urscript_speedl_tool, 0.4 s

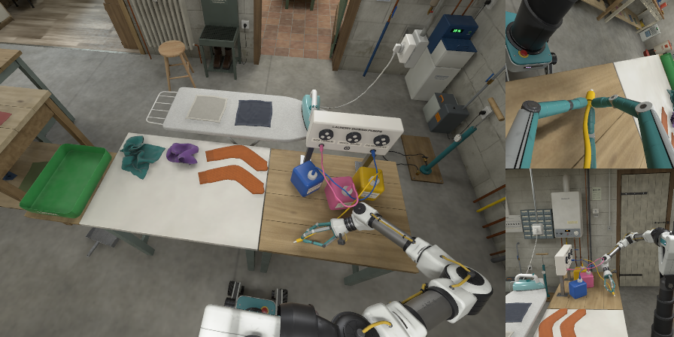R 231 1110 315, -80 59 -10, -40 -40 82, 6, tips 0 -11 199, 8 5 198, -6 4 199. Base. Camera 1151, 0 85 53, 100 1 0

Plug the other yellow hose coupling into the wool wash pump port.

speedl(in_tool([0.009, -0.052, -0.171, -0.16, -0.18, 0.05]), a=5)
rq_move(255)
set_thumb([0.000, 0.000, 0.000])
set_index([0.000, 0.000, 0.000])
set_middle([0.000, 0.000, 0.000])
set_base([0.000, 0.000, 0.000])
